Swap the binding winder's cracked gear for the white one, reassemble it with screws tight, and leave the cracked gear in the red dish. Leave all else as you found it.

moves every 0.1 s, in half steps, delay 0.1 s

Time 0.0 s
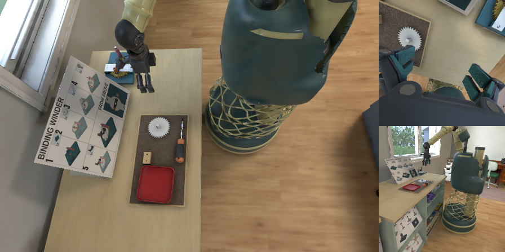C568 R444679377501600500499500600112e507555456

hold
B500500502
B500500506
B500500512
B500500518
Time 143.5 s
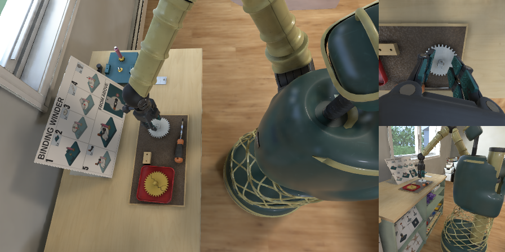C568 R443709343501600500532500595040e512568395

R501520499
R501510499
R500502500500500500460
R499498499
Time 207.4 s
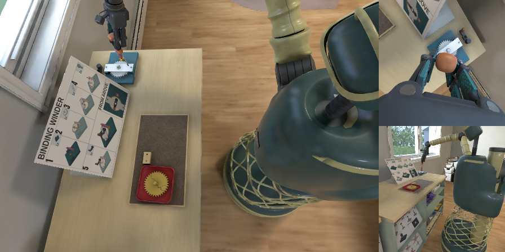C568 R409672420476595481435498576031e537587458

R489502502499400499500
R489500500500400500500
R489500497500398500500
R489498497500396500500e428540484
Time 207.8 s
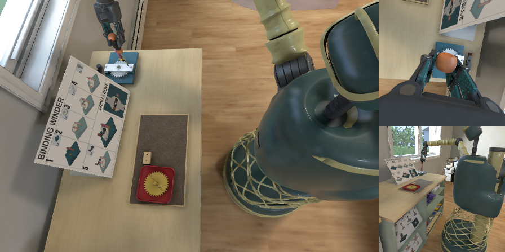C568 R407672422496595469401499510031e526603466

R489500494500408500500e436532478
R490502493500424500500e447520475
R493500493501446499500
R497498494503468500500
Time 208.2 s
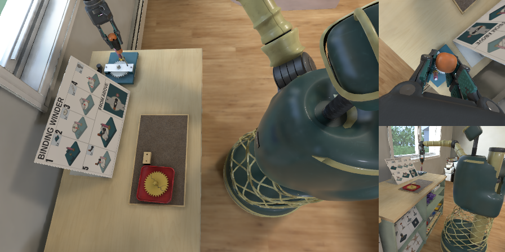C568 R405672421517595473417498444031e513610462

R500498497501484501500
hold
hold
hold
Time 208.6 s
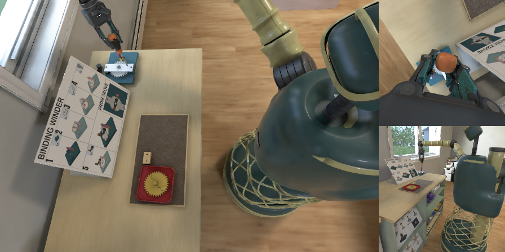C568 R404672421520595477427499432031e510610460

hold
R513504505
R521508508
R518508505
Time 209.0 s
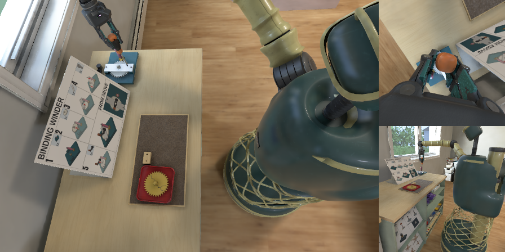C568 R404672421520595477427499432031e511610461

R507508499
R502508496
R503508497
R504508499
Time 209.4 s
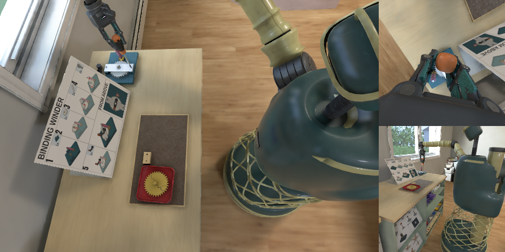C568 R407675421520595477427499432031e513611463

R501510499500504500500
R503510500500524500500
R504510502500548500500
R507510502500572500500
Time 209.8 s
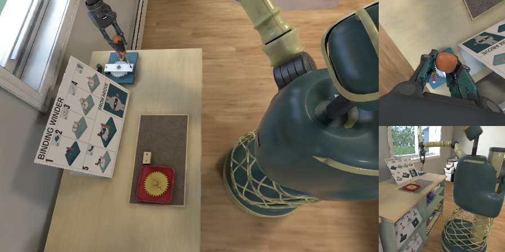C568 R408676421518595475422498438031e514611464

R510510502500590497500e554486526
R511510500500598497500
R510510499500602497500
R510510496500602497500
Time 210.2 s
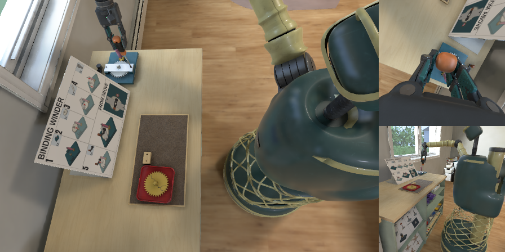C568 R409676421499595469400497496031e526607469

R509510495499600496500
R509510495499598496500e536428456
R507510496499594496500e525420439
R506510497500562497500e511444449
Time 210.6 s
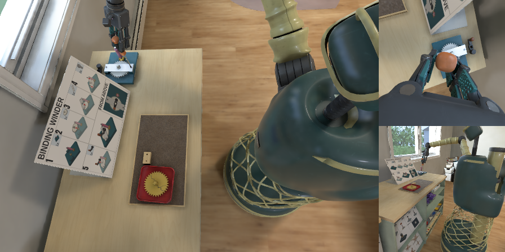C568 R411676420477595477425498566031e537593464

Re500478476
R501510501499504496500
hold
R500510497502504496500
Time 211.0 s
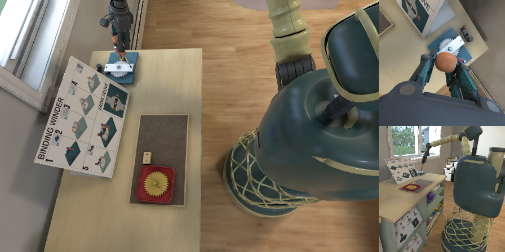C568 R412676420472595483445498584031e540586458

R499510496502522496500
R500510494500542497500
R502510493500554497500
R502510493500554497500
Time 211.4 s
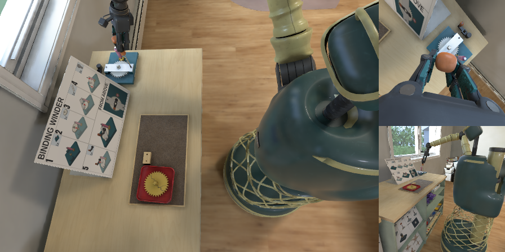C568 R411676420470595488459498591031e540581452

R502510496500536497500
hold
hold
hold
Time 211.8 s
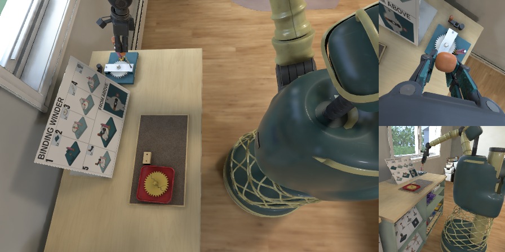C568 R412676419468595497483498599031e539572440

R499510496499532496500
R497510494499564496500e472450393
R498510491502576496500e466448366
R499510493500572497500
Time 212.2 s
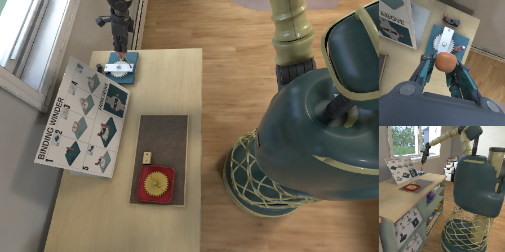C568 R411676419468595502506499600031e537567430

R500510497500546497500
R500510500500518497500
hold
hold
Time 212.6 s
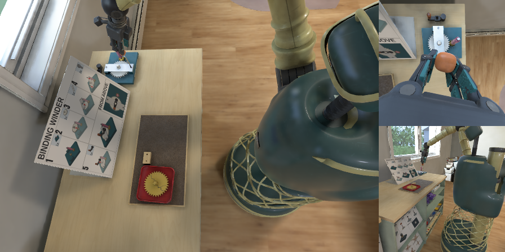C568 R411676417470595513537499593031e533561412

R500506500500494497500
R501504501500486497500
R501502501500488497500
R501502501
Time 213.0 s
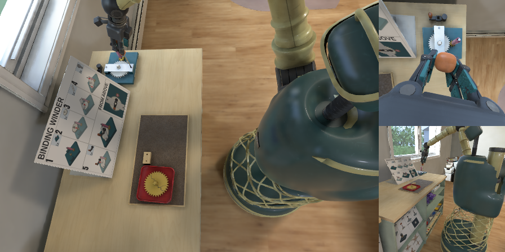C568 R411676418470595511533499595031e534562415

hold
R503502500
R501500501
R501486501
